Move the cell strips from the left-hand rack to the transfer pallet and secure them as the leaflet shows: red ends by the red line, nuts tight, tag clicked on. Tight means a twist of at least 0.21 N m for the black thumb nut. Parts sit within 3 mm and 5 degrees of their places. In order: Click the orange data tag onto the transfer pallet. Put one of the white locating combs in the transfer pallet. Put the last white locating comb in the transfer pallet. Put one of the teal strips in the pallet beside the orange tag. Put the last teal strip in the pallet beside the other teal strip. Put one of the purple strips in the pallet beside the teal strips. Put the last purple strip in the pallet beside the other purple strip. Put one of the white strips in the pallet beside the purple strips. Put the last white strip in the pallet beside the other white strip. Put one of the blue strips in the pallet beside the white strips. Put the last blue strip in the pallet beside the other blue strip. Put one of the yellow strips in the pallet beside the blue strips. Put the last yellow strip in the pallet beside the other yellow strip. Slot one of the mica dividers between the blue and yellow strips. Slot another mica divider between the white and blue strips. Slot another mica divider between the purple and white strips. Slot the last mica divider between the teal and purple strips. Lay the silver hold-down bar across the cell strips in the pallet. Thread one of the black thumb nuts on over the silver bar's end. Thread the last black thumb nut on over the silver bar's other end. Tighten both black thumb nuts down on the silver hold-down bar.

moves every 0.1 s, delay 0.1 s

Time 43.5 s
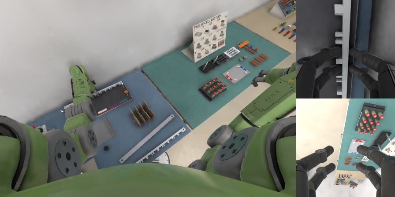C562 R631608325536587535430500571040t518472647i518528647m482528647r482472647e567606264 L398696369498600502450497587012t518514646i518485646m482485645r482514646e429619297 E500562

hold
L500499499i500498501m500498501
L500487499
L499470498
L497454495501496499500m500501500
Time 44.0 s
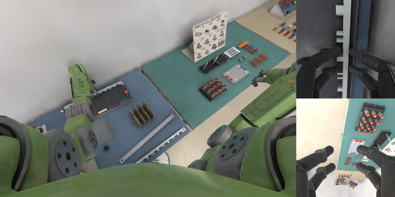C562 R631608325536587535430500571040t518472647i518528647m482528647r482472647e567606264 L398692368498600502450497587014t518514646i518484647m482484646r482514646e430619296 E500562

L494445490502490498500t500501501m500501500r500501500
L489443483505480496500t500502501m500501500r500502500
L484446476507472494500m500499500
L481449472507468493500
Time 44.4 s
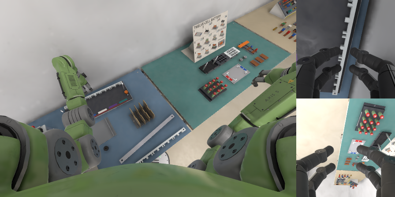C562 R631608325536587535430500571040t518472647i518528647m482528647r482472647e567606264 L395669363501600509433494574016t518515646i518483647m482484646r482515646e429618291 E500562

L481451471507466493500t500501500
L481452471508466494500
L481452471509466495500
L482451471509465497500
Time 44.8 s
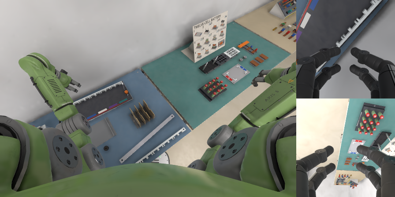C562 R631608325536586535430500571040t518472647i518528647m482528647r482472647e568606265 L387648352502597523405494531017t518516646i518483647m482483646r482516646e428617281 E500562

L482451470509465498500
L482452470510466499500
L482452471510466500500
L483454472510467501500
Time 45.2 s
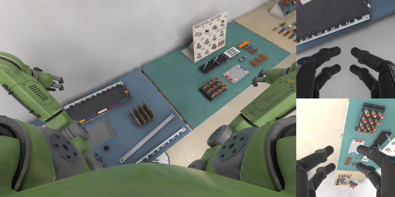C562 R631608325536587535430500571040t518472647i518528647m482528647r482472647e567606265 L380630341491593535401496486017t518516646i518483647m482483646r482516646e427616273 E500562

L484456474509468502500
L487465479507474502500
L490474484505481501500
L494486490503490500500
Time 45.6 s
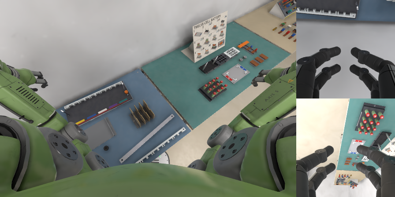C562 R631608326536587535430500571040t518472647i518528647m482528647r482472647e567606265 L372610331471587539419499441017t518516646i518483647m482483646r482516646e427613271 E500562

hold
L500499499500499500500
L500499499
hold
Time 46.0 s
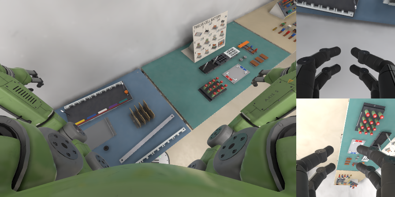C562 R631608326536587535430500571040t518472647i518528647m482528647r482472647e568606265 L371608329468587539423500436017t518516646i518483647m482483646r482516646e427612270 E500562

hold
hold
B500502502
B499507507
B497516515
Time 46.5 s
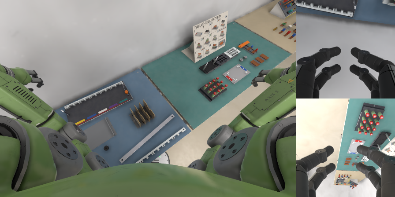C562 R630608326536587535430500571040t518472647i518528647m482528647r482472647e567606265 L371608329468587538423500436017t518516646i518483647m482483646r482516646e427612271 E500562

B494525523
B492534531
B491541539
B490548545
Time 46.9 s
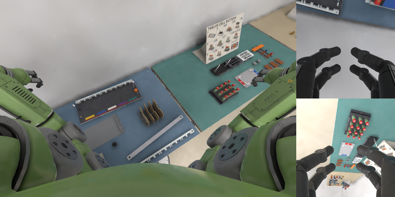C562 R629608325535587535430500571040t518472647i518528647m482528647r482472647e568606263 L370607329468587538423500436017t518516646i518483647m482483646r482516646e428612271 E500562

B488553550
B486557553
B485559556
B485560557
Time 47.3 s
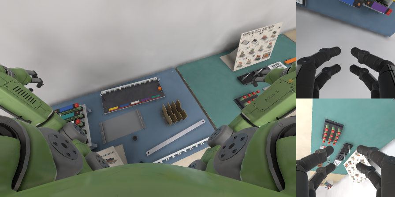C562 R631608325536587535430500571040t518472647i518528647m482528647r482472647e571606263 L371608329468587538423500436017t518516646i518483647m482483646r482516646e431612271 E500562

B485560558
B486559556
B487556554
B488552550
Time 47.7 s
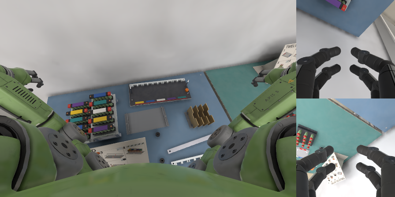C562 R631608325536586535430500571040t518472647i518528647m482528647r482472647e572606264 L371608329468587538423500436017t518516646i518483647m482483646r482516646e432612272 E500562

B489547545
B491541538
B492533531
B494525524
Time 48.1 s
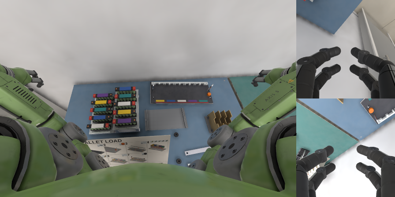C562 R631607325536586535430500571040t518472647i518528647m482528647r482472647e569606265 L372608329469587538423500436017t518516646i518483647m482483646r482516646e429612270 E500562

B497517516
B499508507
hold
hold
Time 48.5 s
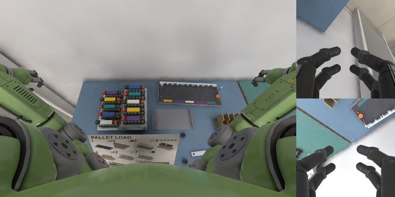C562 R632607326536586535430500571040t518472647i518528647m482528647r482472647e569606265 L372608329469587539423500436017t518516646i518483647m482483646r482516646e429612271 E500562

hold
hold
hold
hold
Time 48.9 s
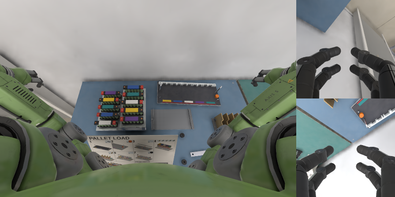C562 R630608325536587535430500571040t518472647i518528647m482528647r482472647e567606265 L371608329468587538423500436017t518516646i518483647m482483646r482516646e426612270 E500562

hold
hold
hold
R507510488499503502500t500502500i500498500m500498500r500502500e501506498
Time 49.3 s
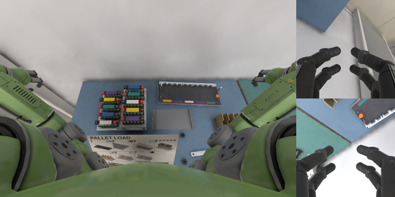C562 R631608326536586535430500571040t518472647i518528647m482528647r482472647e568606265 L371608329468587538423500436017t518516646i518483647m482483646r482516646e427612270 E500562

R513521476498506503500t500508500i500492500m500492500r500508500
R518531467496508504500t500503500i500498500m500498500r500502500
R521536461495510505500t500509497i500486496m500486496r500514496
R521541457495512506500t500503500i500497500m500497500r500503500
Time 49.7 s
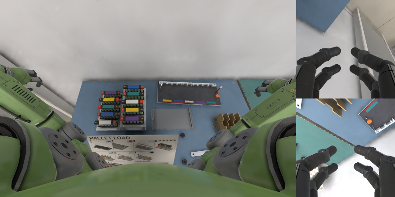C562 R636618315534590528437500578030t518477647i518523647m482523647r482477647e567609262 L371607329468587538423500436017t518516646i518483647m482483646r482516646e427611270 E500562

R519543456496512507500t500504501i500496501m500496501r500504501
R515543456496512507500t500500501i500501501m500501501r500499501
R511542457495512507500t500512495i500482493m500482493r500518493
R506537462496510506500t500502500i500499500m500499500r500501500
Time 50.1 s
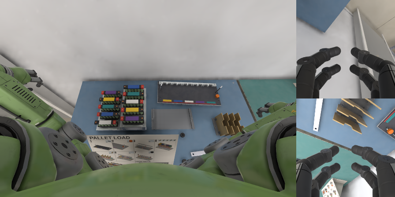C562 R643637296528594517452499588019t518482646i518517646m482517646r482482646e566616256 L371607329468587538423500436017t518516646i518483647m482483646r482516646e427611271 E500562

R502530469497508505500t500506498i500492497m500492497r500508497
R500522477498507503500t500495502i500508503m500508503r500493503
R499518482498506503500
R497522477498506504500t500496502e491502495
